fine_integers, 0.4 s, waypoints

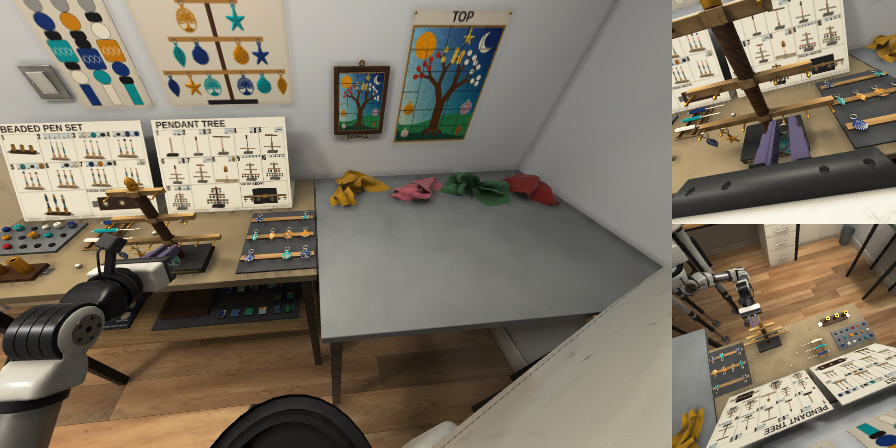R 713 153 110, 87 -35 -35, -37 -93 1, 14. Base. Camera 246 -37 482, 68 -33 -66, -44 -90 0
71287,15253,10982,23735,-4459,16472,1421,0,0,0

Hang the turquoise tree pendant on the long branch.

74114,20961,8961,21778,-4102,18710,20,-20,-28,0
